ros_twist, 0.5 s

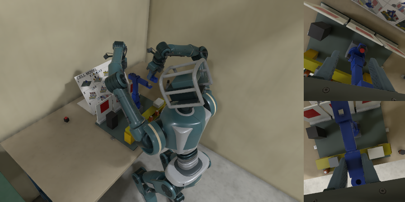R 333 -19 386, 29 6 -96, 24 -97 1, 27. L 510 90 319, -1 1 -100, 48 -88 -1, 58. Base. Camera -382 635 1029, 55 -52 -65, -63 -77 9

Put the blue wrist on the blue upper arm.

right_twist: {linear: {x: -0.006, y: 0.007, z: -0.034}, angular: {x: 0.00, y: 0.01, z: 0.01}}
right_gripper: {position: 0.023}
left_twist: {linear: {x: 0.000, y: 0.000, z: 0.000}, angular: {x: 0.00, y: 0.00, z: 0.00}}
left_gripper: {position: 0.058}
cmd_vel: {linear: {x: 0.000, y: 0.000}, angular: {z: 0.000}}
